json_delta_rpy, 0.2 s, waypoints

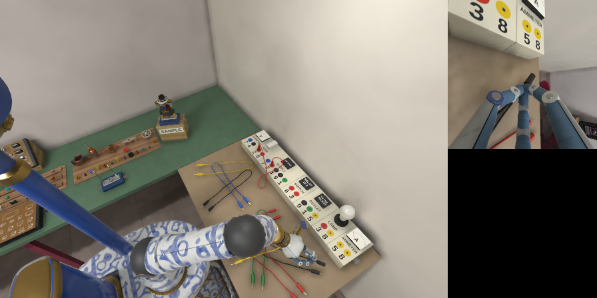R 564 -209 61, 50 -57 -66, -43 -82 38, 0, tips 0 -5 148, 6 5 149, -7 7 148. Base. Camera 233 -305 1052, 24 60 -76, 88 -47 -10

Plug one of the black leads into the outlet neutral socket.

{"arm": {"position": {"x": -1.0, "y": 2.5, "z": 5.8}, "rotation": {"roll": 0.2, "pitch": 0.0, "yaw": 0.3}, "thumb": {"thumb_x": 0.0, "thumb_y": 6.9, "thumb_z": -3.4}, "index": {"index_x": -8.1, "index_y": -6.0, "index_z": -4.2}, "middle": {"middle_x": 6.6, "middle_y": -6.2, "middle_z": -4.2}}}
